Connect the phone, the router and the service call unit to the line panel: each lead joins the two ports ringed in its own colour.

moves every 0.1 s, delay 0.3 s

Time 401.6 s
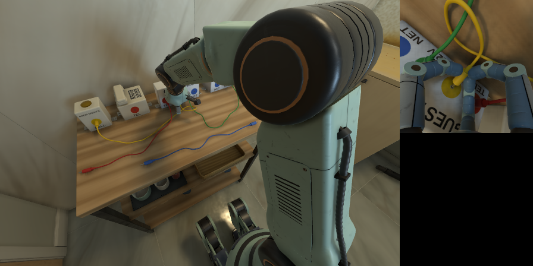C551 R477608384492587549419523447007t500486633i508507631m495508631e527517289

R497492501510498505500t500512492i489491491m508490491
R497496502508498505500
R496497502506499504500
hold
hold
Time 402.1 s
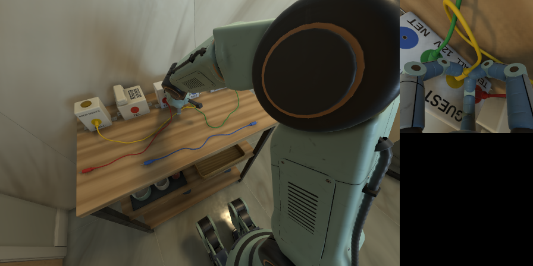C551 R476605384483577562418525448007t500486633i508507631m496509631e531514284

hold
R497499504t500514491i488491490m509489489
R496499506i487490489m510488488
R495499508
R494500509t500515490
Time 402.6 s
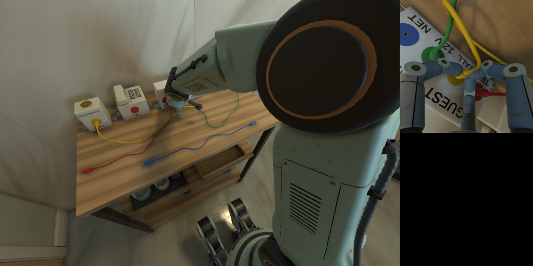C551 R476604385483575564418525449007t500486633i508507631m496509631e531514284

R494500508
R495500507t500515491
hold
R496500506
R497500503
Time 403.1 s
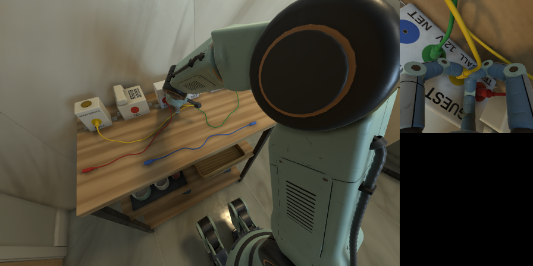C551 R475604387483575564418525449007t500486633i508507630m496509630e529515286

R499500500
R500500499
R500500498500499500500
R500500498
Rt500512493i491492493m506490492
Rt500513492i490492492m508489491
